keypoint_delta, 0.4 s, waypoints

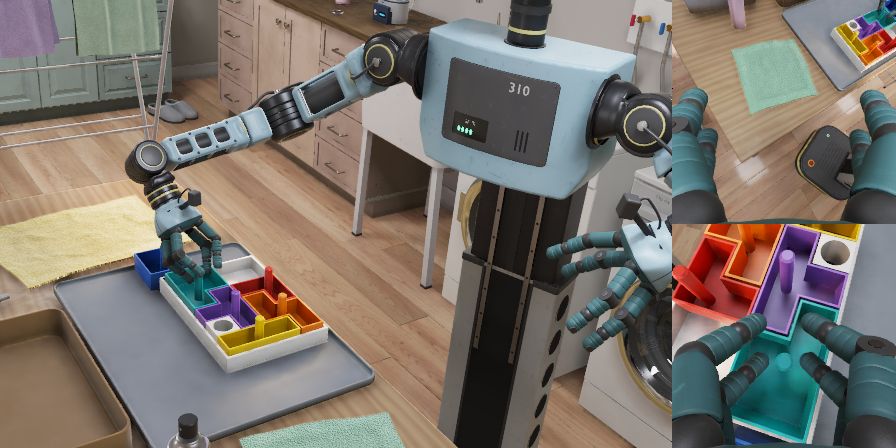R -195 774 1308, 52 74 -44, -63 -1 -77, 25, tips 19 -21 131, 19 21 131, -19 21 131, -19 -21 131. L 322 512 853, -73 67 13, 2 -16 99, 112, tips 19 66 131, 19 -66 131, -19 -66 131, -19 66 131. Base. Camera 1719, 3 45 89, 100 -6 0

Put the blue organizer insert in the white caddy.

R498460517493501485476501486t500497500i500503500m500502500r500497500 L500500500500500500500500500 B500500500
